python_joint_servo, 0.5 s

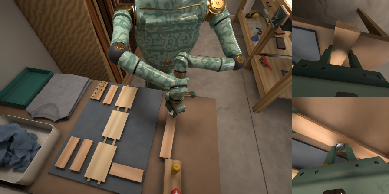R joints 97 10 -110 78 117 -84 161, 516 -32 874, 0 -1 -100, 93 36 0, 30. L joints 64 22 -90 124 72 -113 116, 364 21 841, 34 -11 -93, 32 95 0, 50. Torso joints 312. Base. Camera 913 -185 1569, -60 2 -80, 8 100 -3
right.servo_j([1.698, 0.179, -1.912, 1.361, 2.048, -1.465, 2.805])
right.gripper.move(0.030)
left.servo_j([1.111, 0.389, -1.579, 2.160, 1.262, -1.975, 2.032])
left.gripper.move(0.050)
torso.move(0.312)
base.move(0.000, 0.000, 0.000)

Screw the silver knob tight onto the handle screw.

right.servo_j([1.644, 0.192, -1.838, 1.355, 2.015, -1.536, 2.316])
right.gripper.move(0.045)
left.servo_j([1.111, 0.390, -1.578, 2.161, 1.262, -1.975, 2.033])
left.gripper.move(0.040)
